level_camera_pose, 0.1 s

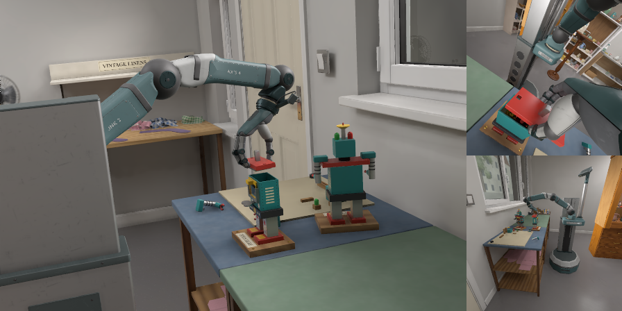R 37 335 1404, 11 98 -16, -96 6 -27, 48, tips 15 14 124, 24 77 125, 6 78 125. Base. Camera 557, -2 22 98, 100 8 0
R509584601511598484404506473048t500500500i500500500m500500500 B500500500

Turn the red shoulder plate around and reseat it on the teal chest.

R510584600511598484404506473034t501516498i499491499m500492498 B499500500
